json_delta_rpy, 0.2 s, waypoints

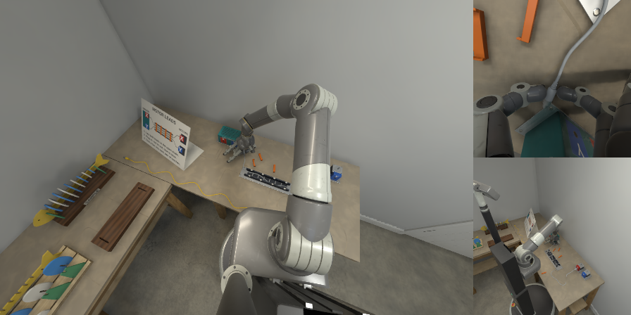R 595 204 804, -3 5 -100, -51 86 5, 14, tips 0 -20 157, 30 121 160, 0 17 160, -30 125 157. Base. Camera 8 167 1694, 52 8 -85, 15 -99 0

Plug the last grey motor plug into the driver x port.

{"arm": {"position": {"x": -0.7, "y": 0.4, "z": -1.2}, "rotation": {"roll": 0.2, "pitch": 0.1, "yaw": 0.0}, "grip": 0.06, "thumb": {"thumb_x": 0.0, "thumb_y": 1.4, "thumb_z": 0.8}, "index": {"index_x": 0.0, "index_y": 3.9, "index_z": -3.8}, "middle": {"middle_x": 0.0, "middle_y": -1.9, "middle_z": 0.0}, "ring": {"ring_x": 0.0, "ring_y": 0.2, "ring_z": 0.4}}}
